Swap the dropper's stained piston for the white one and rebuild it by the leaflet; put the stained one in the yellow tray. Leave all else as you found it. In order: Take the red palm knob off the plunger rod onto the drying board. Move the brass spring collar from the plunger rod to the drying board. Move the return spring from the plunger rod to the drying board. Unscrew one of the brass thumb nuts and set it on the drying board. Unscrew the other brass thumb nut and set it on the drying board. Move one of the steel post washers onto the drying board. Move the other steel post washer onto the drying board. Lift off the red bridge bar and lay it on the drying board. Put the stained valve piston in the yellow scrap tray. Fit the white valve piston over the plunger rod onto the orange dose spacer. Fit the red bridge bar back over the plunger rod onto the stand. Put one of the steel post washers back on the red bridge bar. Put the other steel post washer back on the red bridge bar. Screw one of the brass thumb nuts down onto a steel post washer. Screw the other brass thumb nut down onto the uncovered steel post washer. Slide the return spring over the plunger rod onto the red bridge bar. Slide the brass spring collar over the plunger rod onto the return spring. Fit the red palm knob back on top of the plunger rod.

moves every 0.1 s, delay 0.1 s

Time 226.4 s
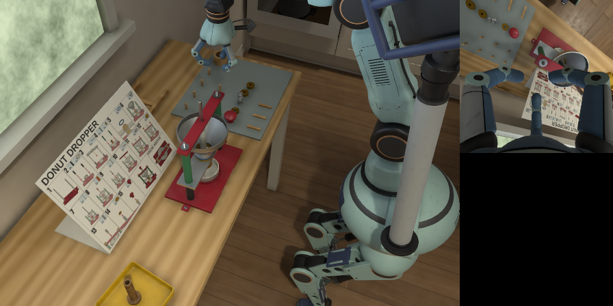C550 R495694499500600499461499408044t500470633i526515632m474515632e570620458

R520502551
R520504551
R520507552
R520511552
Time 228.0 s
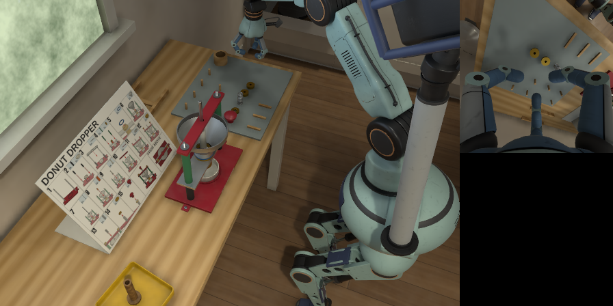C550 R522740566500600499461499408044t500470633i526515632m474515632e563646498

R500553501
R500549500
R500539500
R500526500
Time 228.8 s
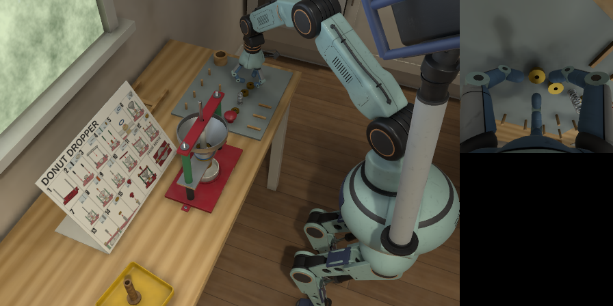C550 R522771567500600500461500408044t500470633i526515632m474515632e558660505

hold
R500507499
R500515498
R500518498
R500516499
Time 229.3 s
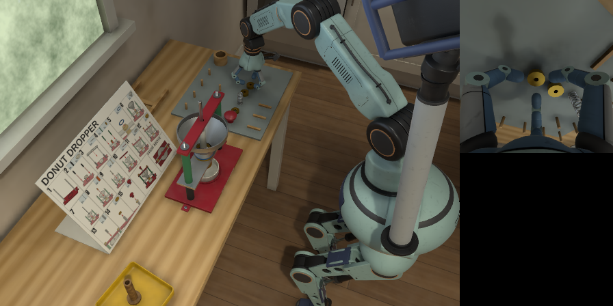C550 R522774567500600500461500408044t500470633i526515632m474515632e558662506

R500510500
hold
hold
Rt500503500i495497500m505497500
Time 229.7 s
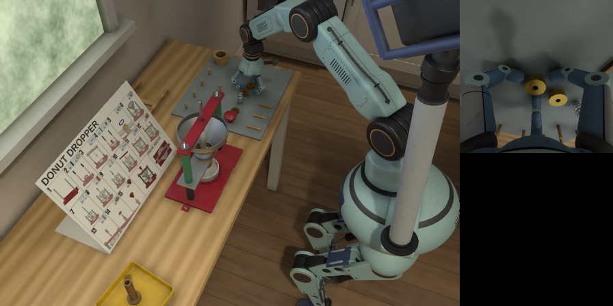C550 R522779567500600500461500408044t500470633i526515632m474515632e557664507

Rt500509500i490494500m510494500
Rt500507500
Ri496497500m504497500
Rt500498500
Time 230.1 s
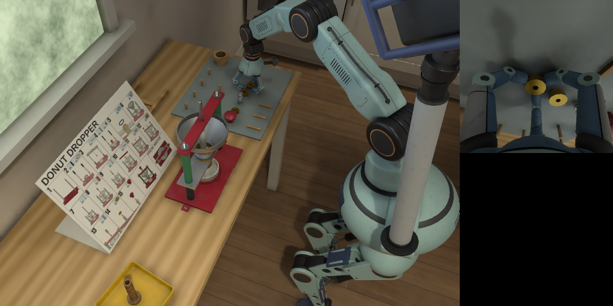C550 R522779567500600500461500408029t500476633i519511633m481511633e557664507

Rt500501498i496498497m504498497
Rt500505496i491495494m509495494
Rt500508496i489494493m511494493
Ri490495494
hold
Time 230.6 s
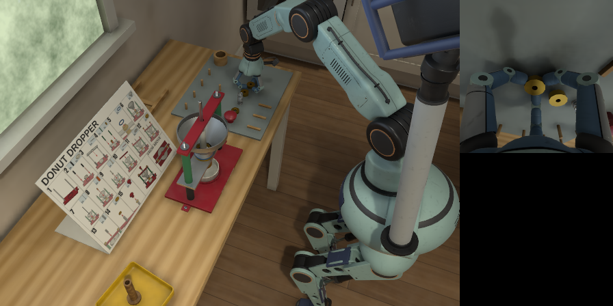C550 R522779567500600500461500408027t500476632i517510632m482510632e557664507

Rt500506497
hold
hold
R500490500
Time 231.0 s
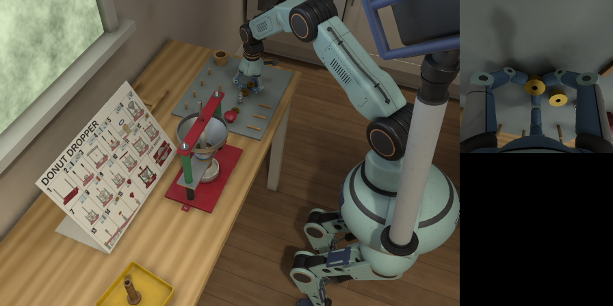C550 R522779567500600500461500408026t500477632i517510632m482510632e557664507

R500479500
R500465500500498500500
R500455499500496500500
R500448500500494500500
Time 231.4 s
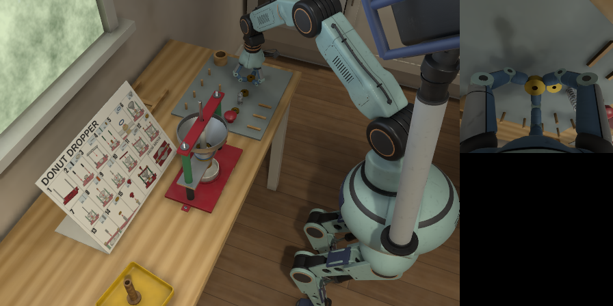C550 R522767567500600500462500407026t500477632i517510632m482510632e558659504

R500445500500492500500
R499445498500490500500
R498447496499489500500
R497447493499489500500
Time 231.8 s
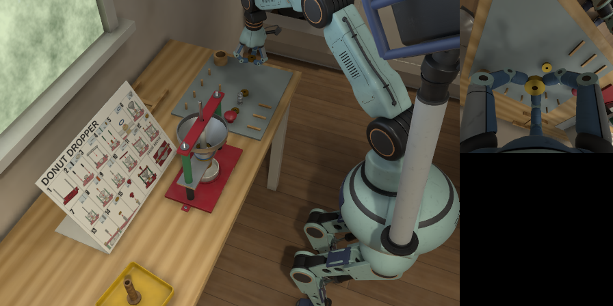C550 R522744566500600500475500403026t500477632i517510632m482510632e562648498

R496448489500488500500
R494449484500488500500
R492451480500487500500
R490454475500487499500
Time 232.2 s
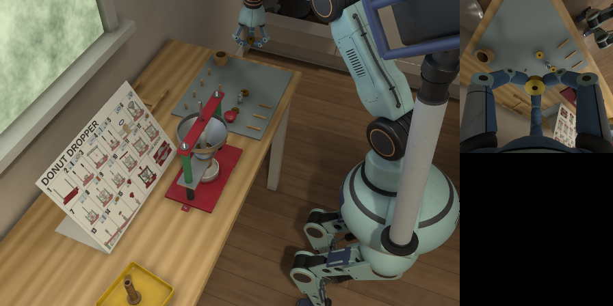C550 R520723562499600500490500400026t500477632i517510632m482510632e565638491

R488458470499487499500
R485463465499486500500i491494495
R484468461499486500500
R483473456500487500500
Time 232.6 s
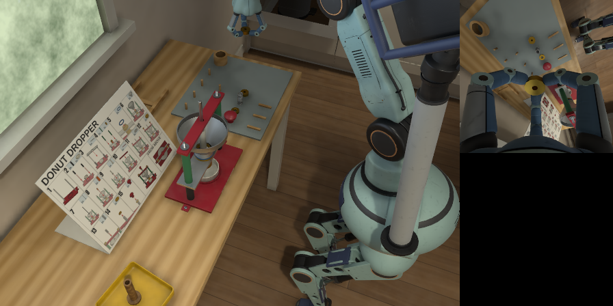C550 R514703547500600500514500401026t500477632i517509632m482510632e567630481

R482479454500488500500
R481484451499488500500
R480489450499488500500
R480493450499489500500
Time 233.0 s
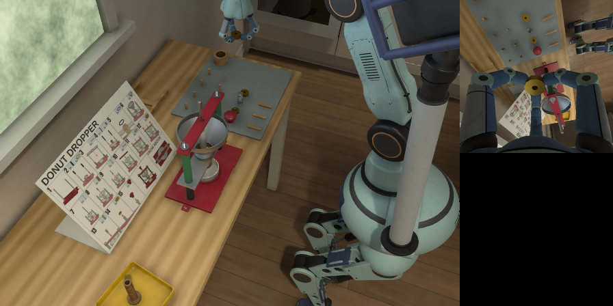C550 R507695529500600500530500404026t500477632i517509632m482510632e569624469

R480496450499490500500
R480498449499490500500
R480499449500490500500
R480500450500490500500
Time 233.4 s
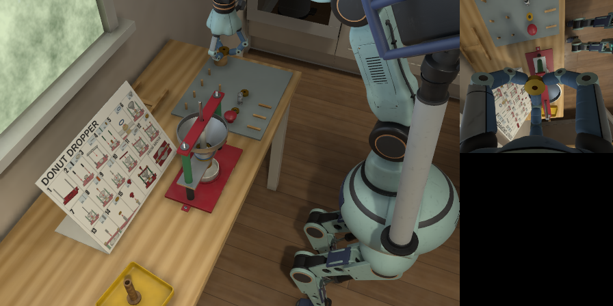C550 R497693504500600500546500411026t500477632i517509632m482510632e570621460

R480500450499490501500
R480500451499491501500
R480500450499491500500
R480500450499490500500
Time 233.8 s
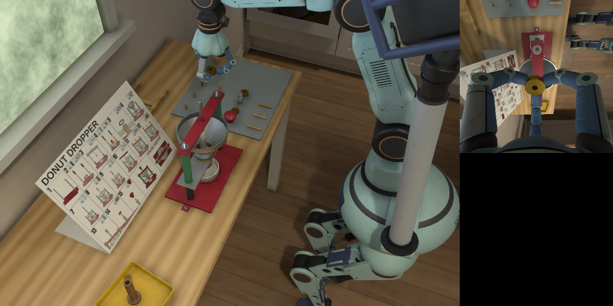C550 R489693485500600501558501418026t500477632i517509632m482510632e569620454

R480500450499490500500
R480500450499490500500
R480500450499490500500
R481501451499491500500
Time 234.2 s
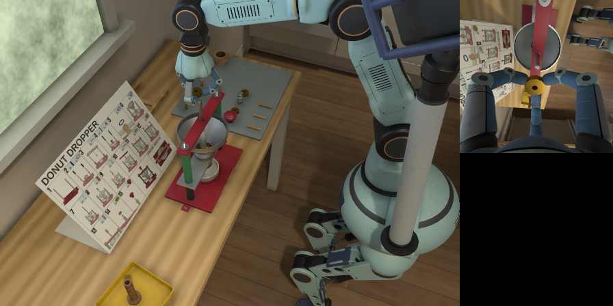C550 R478693460500600500571500429026t500477632i517509632m482510632e564621449

R482503453500491501500
R486513463500491501500
R490523475499491500500
R495525489499493500500
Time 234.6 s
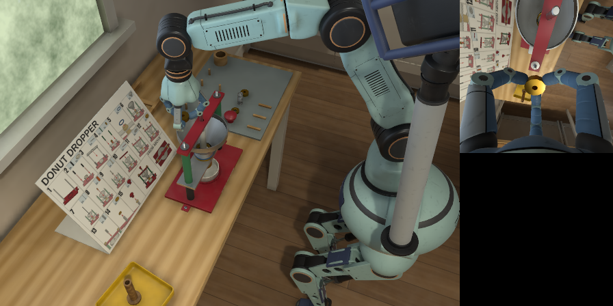C550 R472696443500600501579500438026t500477632i517509632m482510632e558624443

R499521497499495501500
R501512500
hold
R500499500500500500500
